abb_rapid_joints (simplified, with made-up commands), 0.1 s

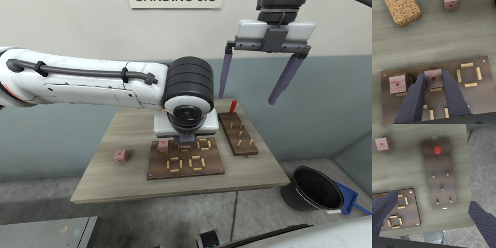R joints 124 49 -95 98 -64 107 -103, 419 -251 180, 0 0 -100, -42 -91 0, 128. L joints 105 4 -89 109 80 -90 98, 399 -65 54, 41 -5 -91, -13 -99 -1, 29. Torso joints 196. Base. Head -12 44. Camera 151 -17 369, 70 -15 -69, -21 -98 0
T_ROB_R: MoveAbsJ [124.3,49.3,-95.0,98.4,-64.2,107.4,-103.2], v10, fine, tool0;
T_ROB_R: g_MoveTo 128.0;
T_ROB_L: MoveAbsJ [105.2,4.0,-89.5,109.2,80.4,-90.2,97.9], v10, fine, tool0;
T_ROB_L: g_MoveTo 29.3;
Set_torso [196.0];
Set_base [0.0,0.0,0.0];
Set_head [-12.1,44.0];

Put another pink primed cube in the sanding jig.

T_ROB_L: MoveAbsJ [104.3,4.0,-90.4,109.6,79.2,-89.5,98.3], v60, fine, tool0;
T_ROB_L: g_MoveTo 17.3;
Set_base [-0.1,0.1,0.0];
